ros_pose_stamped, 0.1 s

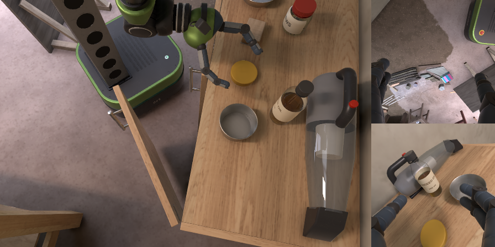R 91 -636 935, 26 -88 -39, -93 -12 -36, 82, tips 0 -50 146, 12 49 147, -12 49 147. L 599 220 945, 0 0 -100, -100 0 0, 126, tips 0 75 145, 12 -74 147, -12 -74 147. Camera -167 -829 1460, 16 27 -95, 83 -56 -2
right_pose: {position: {x: 0.0910, y: -0.6356, z: 0.9355}, orientation: {x: 0.555, y: -0.621, z: 0.500, w: 0.238}}
right_gripper: {position: 0.0819}
right_thumb: {thumb_x: 0.0000, thumb_y: -0.0501, thumb_z: 0.1457}
right_index: {index_x: 0.0115, index_y: 0.0487, index_z: 0.1468}
right_middle: {middle_x: -0.0115, middle_y: 0.0492, middle_z: 0.1465}
left_pose: {position: {x: 0.5993, y: 0.2197, z: 0.9447}, orientation: {x: -0.707, y: 0.707, z: 0.002, w: 0.000}}
left_gripper: {position: 0.1261}
left_thumb: {thumb_x: 0.0000, thumb_y: 0.0752, thumb_z: 0.1454}
left_index: {index_x: 0.0115, index_y: -0.0741, index_z: 0.1465}
left_middle: {middle_x: -0.0115, middle_y: -0.0741, middle_z: 0.1465}

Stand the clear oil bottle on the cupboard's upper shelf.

right_pose: {position: {x: 0.1187, y: -0.6542, z: 0.9267}, orientation: {x: 0.592, y: -0.578, z: 0.498, w: 0.261}}
right_thumb: {thumb_x: 0.0000, thumb_y: -0.0510, thumb_z: 0.1454}
right_index: {index_x: 0.0115, index_y: 0.0489, index_z: 0.1467}
right_middle: {middle_x: -0.0115, middle_y: 0.0488, middle_z: 0.1466}
left_pose: {position: {x: 0.5995, y: 0.2197, z: 0.9445}, orientation: {x: -0.707, y: 0.707, z: 0.001, w: 0.000}}
